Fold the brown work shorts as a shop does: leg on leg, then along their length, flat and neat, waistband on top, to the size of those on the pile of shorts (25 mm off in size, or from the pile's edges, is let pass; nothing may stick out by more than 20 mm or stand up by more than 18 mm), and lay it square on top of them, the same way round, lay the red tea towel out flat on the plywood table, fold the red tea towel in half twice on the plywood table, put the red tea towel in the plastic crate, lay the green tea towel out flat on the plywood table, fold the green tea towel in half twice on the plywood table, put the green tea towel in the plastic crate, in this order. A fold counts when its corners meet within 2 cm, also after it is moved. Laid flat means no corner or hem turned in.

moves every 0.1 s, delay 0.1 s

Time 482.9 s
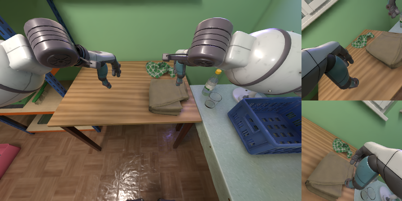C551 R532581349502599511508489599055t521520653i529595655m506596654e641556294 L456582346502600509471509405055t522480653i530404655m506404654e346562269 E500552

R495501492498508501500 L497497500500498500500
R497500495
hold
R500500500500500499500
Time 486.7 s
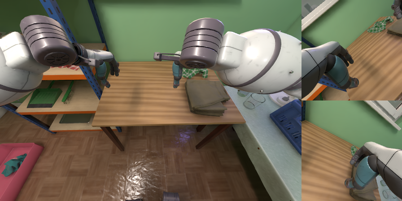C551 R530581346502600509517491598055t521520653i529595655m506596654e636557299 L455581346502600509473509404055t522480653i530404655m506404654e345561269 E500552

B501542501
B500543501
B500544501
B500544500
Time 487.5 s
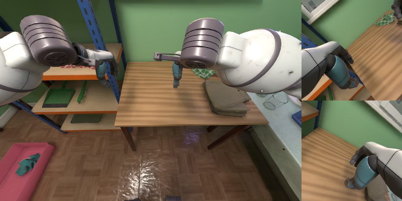C551 R530581346502600509517491598055t521520653i529595655m506596654e636557299 L455581346502600509473509404055t522480653i530404655m506404654e345561269 E500552

B500544501
B500544501
B501544500
B501543501
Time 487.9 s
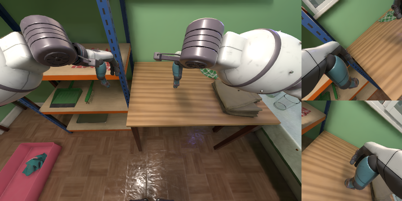C551 R530581346502600509517491598055t521520653i529595655m506596654e636557299 L455581346502600509473509404055t522480653i530404655m506404654e345561269 E500552

B501543501
B500542501
B500542500
B500541501
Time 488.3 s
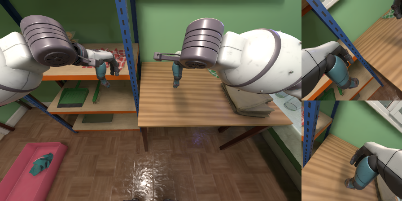C551 R530581346502600509517491598055t521520653i529595655m506596654e636557299 L455581346502600509473509404055t522480653i530404655m506404654e345561269 E500552

B501541501
B501540501
B501539500
L500500500 B500538501
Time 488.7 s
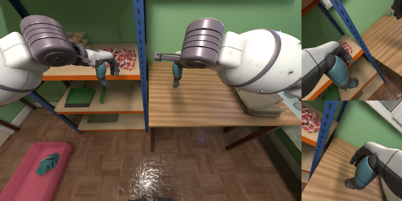C551 R530581346502600509517491598055t521520653i529595655m506596654e636557299 L455581346502600509473509404055t522480653i530404655m506404654e345561269 E500552

B500537501
B500536501
B501535500
B501534500
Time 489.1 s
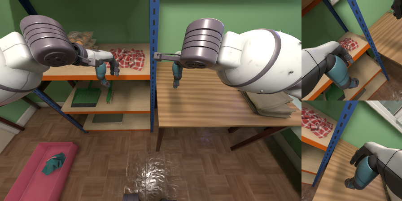C551 R530581346502600509517491598055t521520653i529595655m506596654e636557299 L455581346502600509473509404055t522480653i530404655m506404654e345561269 E500552

B501533501
B500532501
B500530501
B500529500
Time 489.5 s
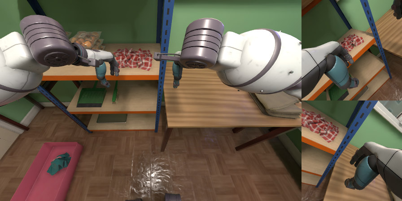C551 R530581346502600509517491598055t521520653i529595655m506596654e636557299 L455581345502600509473509404055t522480653i530404655m506404654e345561269 E500552

B500527500
B500526500
B501524501
B501523501
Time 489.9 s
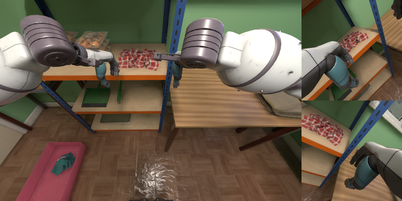C551 R530581346502600509517491598055t521520653i529595655m506596654e636557299 L455581346502600509473509404055t522480653i530404655m506404654e345561269 E500552

B500521501
B500520500
B500518500
B500516500
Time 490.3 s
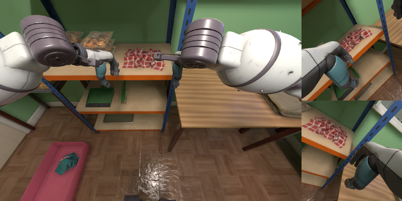C551 R530581346502600509517491598055t521520653i529595655m506596654e636557299 L455581345502600509473509404055t522480653i530404655m506404654e346561269 E500552

B500514500
B500513500
B500511500
B500510501
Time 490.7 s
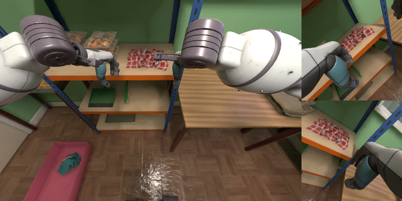C551 R530581346502600509517491598055t521520653i529595655m506596654e636557299 L455581346502600509473509404055t522480653i530404655m506404654e345561269 E500552

B501508501
B501506500
B500503500
hold
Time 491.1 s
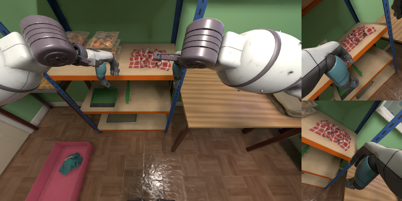C551 R530581346502600509517491598055t521520653i529595655m506596654e636557299 L455581346502600509473509404055t522480653i530404655m506404654e346561269 E500552

hold
hold
hold
hold
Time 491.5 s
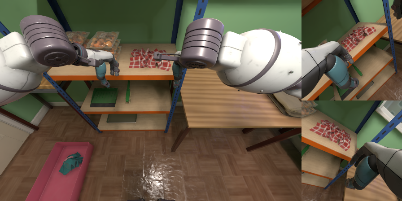C551 R530581346502600509517491598055t521520653i529595655m506596654e635557299 L455581346502600509473509404055t522480653i530404655m506404654e345561269 E500552

R498500505t500502500i500498500m500498500 L501500508t500498500i500502500m500501500
R496500510499501500500t500505500i500495500m500495500 L504500517499501500500t500495500i500505500m500504500
R493501517499502500500t500509499i500495499m500497499 L506501527499502500500
R491502522499503501500t500501500i500499500m500499500 L508502534499503500500i500502500m500500501
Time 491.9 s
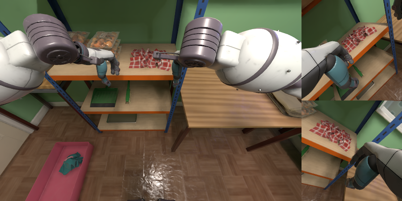C551 R530581348502600509517491598051t521522653i529593655m506593654e635557300 L456581349502600508473508404052t522478653i530406655m506406654e347562271 E500552

R491502525499503501500t500499500i501500500 L508503536499503500500t501486498i500508499m500504500
R492502525499503500500t501510498i500493499m500496499 L508503535499503500500t500499500i500501500m500501500
R494502525499503500500t500501500i500499500m500499500e488498511 L507503534499502500500m500501500e515503520
R494502525499503501500t500506499i500497500m500498500e488498510 L507504533499502500500e515501519
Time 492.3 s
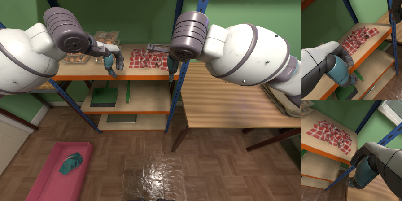C551 R526582357502600506522493597043t522527653i530590654m506591654e629558305 L459582362502600506469506405037t522468653i530413654m506410654e353565280 E500552

R495503526499503501500t499495501i500503501m499501501e490499508 L507504532499502501500
R495504526499503501500 L508505532500503501500
R496504526499503500500m500501500 L507505532500503500500
R497504527499503500500i500501500 L507507530499503500500
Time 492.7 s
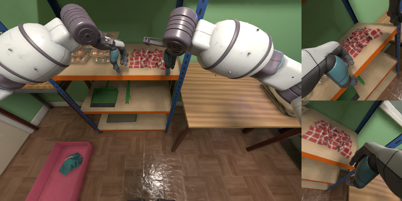C551 R524583368501600504526496596042t521527653i530589655m506590654e624558309 L462584376501600504466504406044t522474653i530410655m506409655e360566288 E500552

R497506528 L507507529
R499508528500501501500 L507508529500501500500
R499511529500501501500e492501505 L506510528500501500500
R500513530499501501500 L507512527
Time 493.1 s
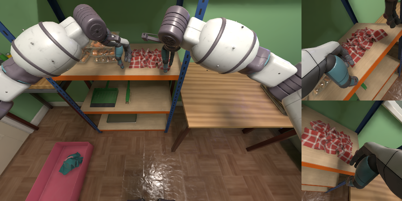C551 R523586379501600502529498596044t521526653i530590655m506591654e619559312 L465587388501600502463502407044t522474653i530410655m506409655e367568295 E500552

R500515531499501500500 L506514527500501501500
R500517531500501501500 L506515526499501501500
R500517529500501501500 L506515524
R502517526e492504504 L505514520500501500500e511502509
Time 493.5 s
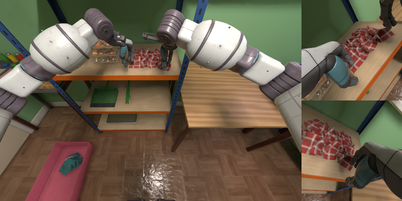C551 R522592391501600500530500595045t521526653i530590655m506591654e615561314 L467593399500600500461500408044t522474653i530410655m506409655e374569301 E500552

R502513521500501500500e494502503 L504511515
R501510515e495502502 L502508511
R500504508 L502504505500500500500
hold
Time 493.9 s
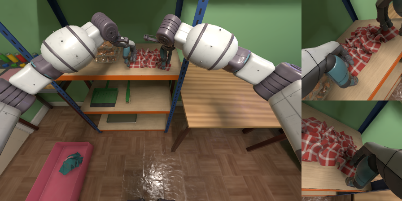C551 R523597400500600499531501595045t521526653i530590655m506591654e612562315 L469597405500600500460500408044t522474653i530410655m506409655e378570304 E500552

L500500500
hold
R500501499
R500506500501500500500 L500505500501500500500
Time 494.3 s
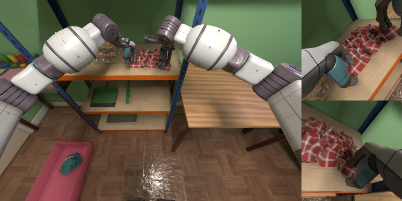C551 R523598401500600500531500595045t521526653i530590655m506591654e612562316 L469598406500600500460500408044t522474653i530410655m506409655e378570304 E500552

R500510500502500499500 L500510500
R500513500 L500513500
R500513500501500500500 L500512500
R500512500 L500512500
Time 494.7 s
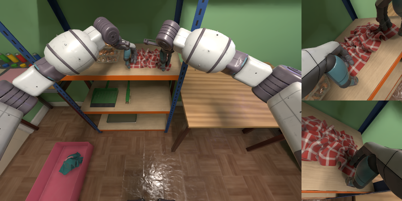C551 R523601401501600502531498595045t521526653i530590655m506591654e612564315 L469601406500600500460501408044t522474653i530410655m506409655e378572303 E500552

R500510500 L500511500
R500509500 L500508500
R500508500 Lt500501500
R501506501 L500507501
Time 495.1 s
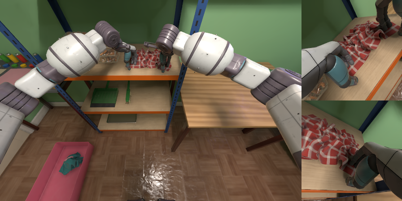C551 R523604401500600502531498595044t521527653i530590655m506591654e612566315 L469604406500600501460501408044t521473653i530410655m506409654e378574303 E500552

Rt501497501 L500506502
R500505502 L500505501t500503500
R500505501
R500504501t500497500 L500504501
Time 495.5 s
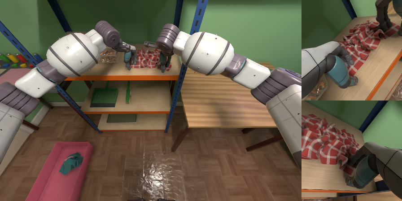C551 R523603401500600501531499595044t521526653i530590655m506591654e612566315 L469604406500600500460500408044t521474653i530410655m506410654e378573303 E500552

Lt500503501i500499500
hold
Lm499499501
Rt501497501 L499504500
Lt501503501
Rt500499501i500498500m500499500 Lt501500500i500501500m500502500
R500504501t500504500i500495500m500496500 L500504501t500496500i500505500m500506500
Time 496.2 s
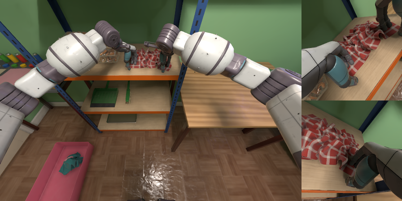C551 R523603401500600502531498595045t521526653i530590655m506591654e612566315 L469604406500600501460501408045t521474653i530409655m505409655e378573303 E500552

R500504502499500500500t500505500i500495500 L500504502t500495500
R501504503t500505500i500495500m500496500 L501504503i500505500m500505500
R502504504t500505500i500495500m500496500 L501504504t500494500i500505500m501505500
R502504504t500506500i500495500m500496500 L501504504t500494500i500505500m500505500
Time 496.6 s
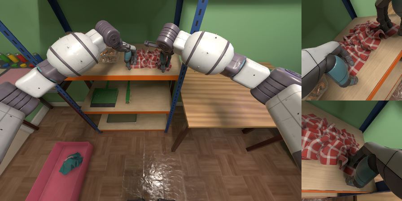C551 R523603402500600500531500595037t521528654i530584655m506586654e612566315 L469604407500600500460500408037t521472654i530415655m505416655e379573304 E500552

R502504505t500506499i500495500m500496500 L501504505t500494500i500505500m500505500
R501504505t500507499i500495500m500496500 L502504505t500493499i500505500m500505500
R501504505t500507499i500495500m500496500 L502504505t500492499i500505500m500505500
R501503504i500495500m500496500 L502504504i500505500m500505500
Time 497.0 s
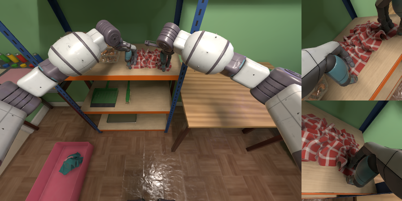C551 R524603403500600500531500595027t521532653i530578655m506581654e612566315 L470604408500600500460500408025t521468654i530421655m506423655e380573304 E500552

R501503504t500504500i500495500m500496500 L502504504t500494500i500505500m500505500
R501503504t500504500i500495500m500496500 L502504504t500495500i500505500m500505500
R501503504t500504500i500495500m500496500 L502504504t500494500i500505500m500505500
R501503504t500505500i500494500m500496500 L502504504t500492500i500505500m500505500
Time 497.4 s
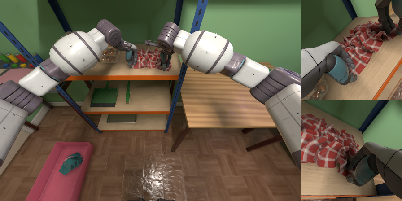C551 R524603404500600501532499595017t521536653i530571655m506576654e611566315 L470604409500600500460500408015t521464654i530428655m506429655e381573305 E500552

R501504505t500505500i500494500m500496500 L502504504t500492499i500506500m500505500
R501504505t500505500i500494500m500496500 L501504504t500491499i500506500m500506500
R501504504t500506500i500494499m500496500 L501504504t501491499i500506500m500506500
R501504504t500507499i500495499m500495500 L501504504i500506499m500505499
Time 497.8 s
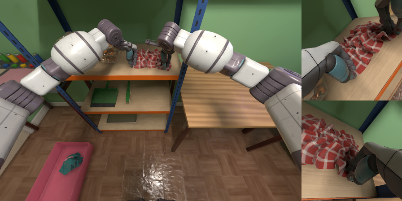C551 R524603405500600501531499595008t521539654i530565655m506571654e611566315 L471604410500600500460500408000t521456654i530434655m506436655e381573306 E500552

Rt500508499m500495500 L501504503t500495500m500503500
Rt501507500m500495500 Lt500494500
Rt501506500m500495500 L500504502t500493499
Rt501507500m500495500 Lt500492499i500501500
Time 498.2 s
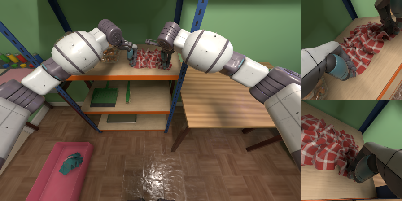C551 R525603406500600501531499595000t521545654i530561654m506565654e611565316 L471603411500600500460500408000t521453654i530437655m506439655e382573306 E500552

R501505502t500509499 Lt502483494i499510496m501505497
Rt500510499 Lt503471488i498520492m501509495
Rt501512496i500494498m500498499 Lt505462481i498526487m501512493
Rt503525490i499484493m500493496 Lt505465483i496525488
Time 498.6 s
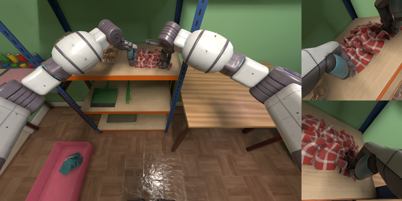C551 R525603406500600501531499595000t521548655i530563655m506561655e611565316 L471604411500600500460500408000t521447653i534439654m506442653e382573306 E500552

Rt505537483i498476489m501489494 Lm501509495
Rt506538482i498475488m501489494 Lm502508495
hold
hold
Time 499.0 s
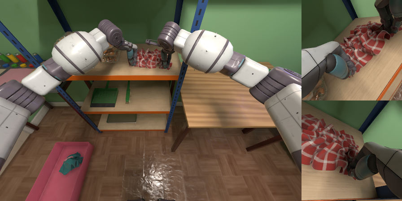C551 R525603406500600501531499595000t520552653i530561655m506558653e611565315 L471604411500600501460501408000t519445652i531438655m504443653e382573306 E500552

R500499500 L500498500
R501494499 L500493499
R500489498 L500489498
R500487496 L500487497
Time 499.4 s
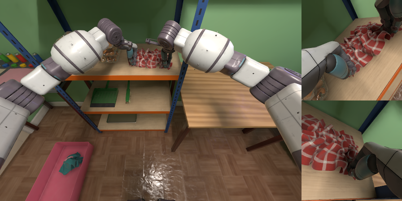C551 R525602405500600501532499595000t520552653i530561655m505558653e611565315 L471602410500600500460500408000t519445652i531438655m505442653e382573305 E500552

R499487495 L500487496
R500488496 L500487496
R500488498 L500488497
R500489498t501499500i499500500m501506502 L500489498
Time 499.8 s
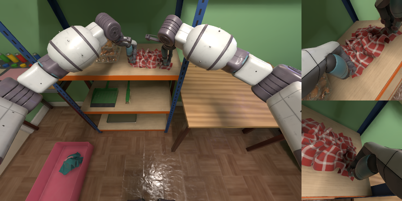C551 R525597404500600501531499595000t520552653i530561655m505558653e612563315 L471597409500600501460501408000t519445652i531438655m505442653e381571306 E500552

R500493499i499503500m501507502 L500493498
R500497499i500502500
Ri500502500
Ri501503500
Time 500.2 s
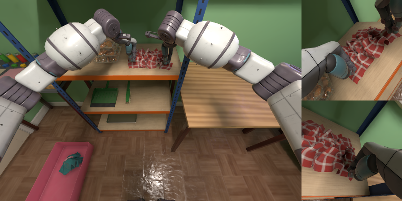C551 R525594403500600501531499595000t519548654i530562655m506564655e612562316 L471594408500600501460501408000t519445652i531438655m505442653e381570306 E500552

Rt502503499i500503500 Lt502504501i499499500m501493502
Li499498500
Ri500503500 Lt502503501
Ri501503500 Lt502496499i499505498m500498500
Ri501503500 Lt502490496i500509496m500502498
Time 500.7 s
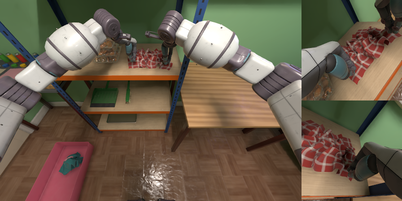C551 R525594403500600501531499595000t519548654i530561654m506564655e612562316 L471594408500600500460500408000t520447653i530435655m506437654e381570306 E500552

Rm500499499 Lt502493497i500506497m500502499
R500501500t501503499 Lt502495498i500505498m500501500
R501502500 L500501502500501500500t502503500i500497500m500494501
R501504501t501504499i500503500 L500502503t501519501i501485501m499482501
R502505501i500503500 L501503505500502500500t501530502i500473501m499475503
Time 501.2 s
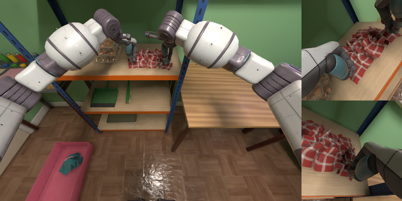C551 R525594403500600501531499595000t519548654i530561654m506564654e612562316 L471594408500600501460501408000t520447652i531435655m505436654e381570306 E500552

R502507501i500503500 L501503505499503500500t500527500i500476500m500484499
R502508501i501504500 L501503506499503500500m501487499
R501508502499500500500i501504500e501500500 L501503506500503500500t500505499
R501507502t501503499i501504500 L501504506500503500500t501501500i499499500
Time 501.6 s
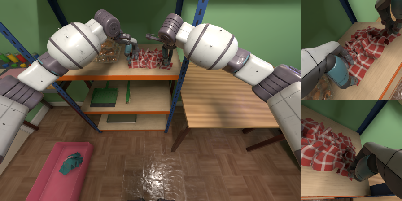C551 R525597404500600501531499595000t519548654i530561654m506564654e612564315 L471596410500600500457500410046t520476653i531408655m505412654e383570307 E500552

R502507502i500504500 L501503506500503500500
R502507500i500504500 L501502506500503500500
R502507500t501504499i500503500 L501502505500503500500t500499501i500501500
R501505501 L501502504
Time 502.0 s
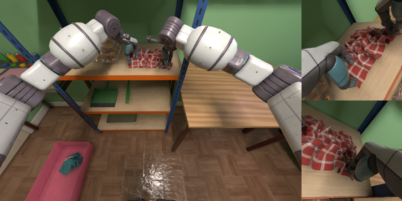C551 R526600404500600500531500595000t519548653i530561654m506564654e612564315 L472597413500600500453500412050t521477653i530407655m506407655e384570308 E500552

R501504501i501503500 L500502503500501500500
Ri501504500 L499502502500501500500
Ri501504500
Ri500504500
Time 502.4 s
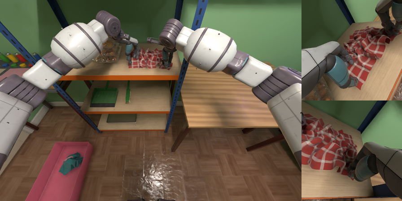C551 R526601404500600500532500595000t519548653i531561654m506564654e613564314 L472597414500600499451500413049t521476653i530408655m506407655e385570309 E500552

Ri500504500
Rt501503499i500504500
R500502500i501504500
R500505500i501504500
R500507500i501504500
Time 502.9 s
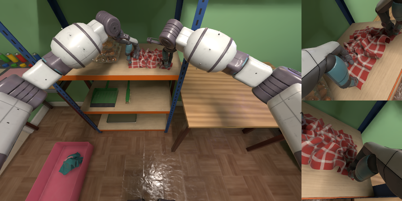C551 R526602404500600500531500595000t519548653i531561654m506564654e613565314 L472597414500600500451500413049t521476653i530408655m506407655e385570309 E500552

R500507500t501504499i500504500
R500505500t502509498i500499499m500495500
R500505500t504522492i499488495m500490497
R499504499t506534485i498480490m501487494
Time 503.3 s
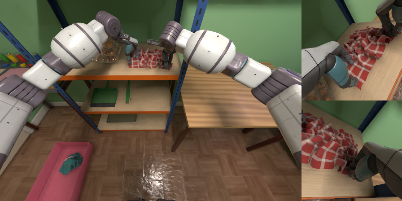C551 R526603404500600500531500595000t519549653i531560654m506561654e613566314 L472597414500600500451500413049t521476653i530408655m506407655e385570309 E500552

R496503497t507537483i497479489m501489494
R492502496
R489502494i498478488
R488502493i498477489
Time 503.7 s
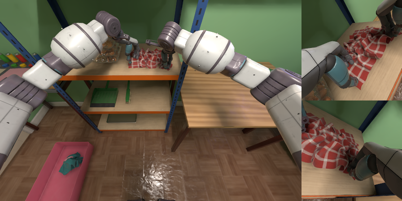C551 R524603403500600500532500595000t518554652i530561654m504559653e612566314 L472597414500600499451500413049t521476653i530408655m506407655e385570309 E500552

R489502492t508534484
R489502493i498476488
R489502493
R490502494
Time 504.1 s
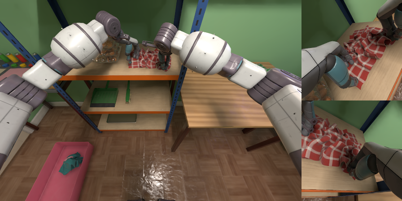C551 R520603400500600500532500595000t518554652i530561654m504559654e610567315 L472597414500600500451500413049t521476653i530408655m506407655e385570309 E500552

R493502495 L500500500
R496502497
R498502499
hold
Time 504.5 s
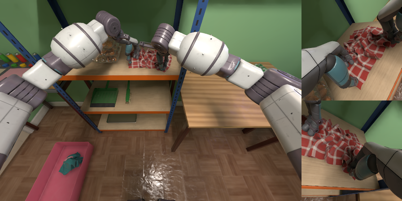C551 R518603399500600500532500595000t518554652i530561654m504559654e608567316 L472597414500600500451500413049t521476653i530408655m506407655e385570309 E500552

hold
R499497500t507531485i498479489m503492495
R499492500t505511494i500499499m502504499
R500488502t503484501i501521502m500523502
R500488503t503471501i501530501m500530501
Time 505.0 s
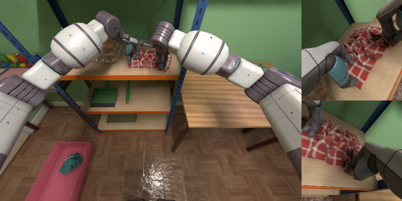C551 R517601398500600500531500595000t519554651i531564655m505563653e608567316 L472597414500600499451500413049t521476653i530408655m506407655e385570309 E500552

R501490505t502471502i500522500m500523501
R502492507t500482501i499514499m501513500
R503494509m501505500
R502496510
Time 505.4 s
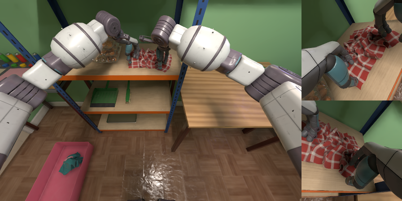C551 R518597401500600500532500595045t521525653i531591655m505591655e607565317 L472597414500600500451500413049t521476653i530408655m506407655e385570309 E500552

R502498509
R501499507
R501500504e499496501
R500500503
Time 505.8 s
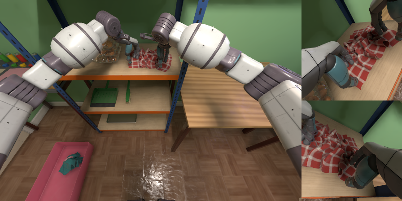C551 R519597404500600500531500595049t521523654i530592655m506592655e606564318 L472597414500600500451500413049t521476653i530408655m506407655e385570309 E500552

hold
hold
hold
hold
R504500501
